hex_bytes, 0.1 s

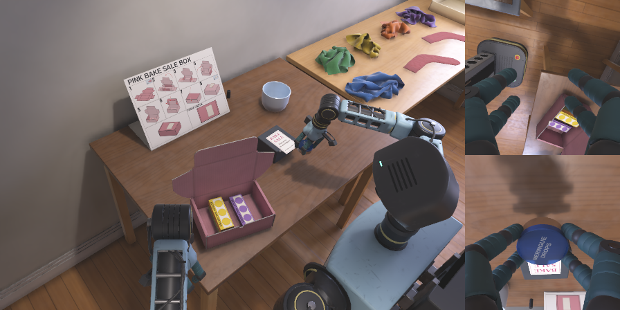R 342 952 949, -12 98 15, -77 0 -64, 40, tips 18 -28 131, 19 28 131, -19 29 131, -19 -29 131. L -71 786 353, 0 100 0, -79 0 61, 55, tips 18 36 131, 19 -36 131, -19 -36 131, -19 36 131. Base. Camera 1093, 5 73 68, 100 -7 0

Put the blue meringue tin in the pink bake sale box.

800800800800800800C6180080080080080080080080080080080080080080080080080080080D8008008008008008008008008008008008007AF95377E
